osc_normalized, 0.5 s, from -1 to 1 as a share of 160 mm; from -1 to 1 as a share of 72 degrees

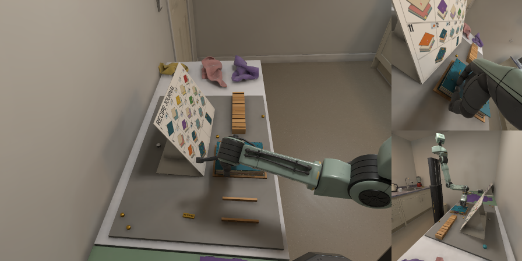R 522 -264 47, -1 -2 -100, 0 -100 2, 12, tips 22 34 129, 23 79 131, 8 52 89, -13 48 79. Base. Camera 499 372 817, 15 -73 -67, -99 -12 -8

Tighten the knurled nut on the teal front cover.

[0.010, -0.011, -0.001, 0.005, -0.003, 0.451, 0.78, 0.000, 0.000, 0.000, 0.000, 0.000, 0.000, 0.000, 0.000, 0.000, 0.000, 0.000, 0.000, 0.000, 0.000, 0.000]
